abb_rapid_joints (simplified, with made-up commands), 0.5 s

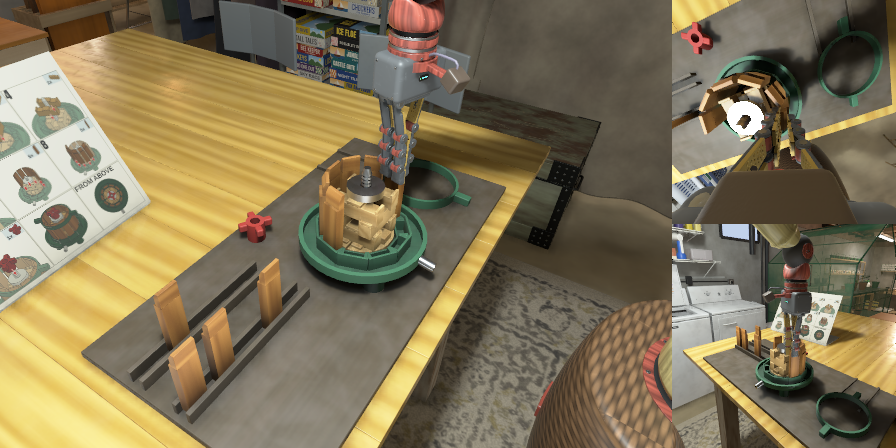R joints 0 -2 29 99 0 55 10, 524 -4 164, 0 -1 -100, -18 -98 1, 9. Torso joints 276. Camera 196 548 558, 49 -60 -63, -76 -64 2
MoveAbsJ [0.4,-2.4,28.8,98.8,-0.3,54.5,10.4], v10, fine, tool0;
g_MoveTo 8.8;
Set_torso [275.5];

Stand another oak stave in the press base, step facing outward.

MoveAbsJ [0.4,-2.4,28.9,98.9,-0.4,54.5,10.4], v10, fine, tool0;
g_MoveTo 22.0;
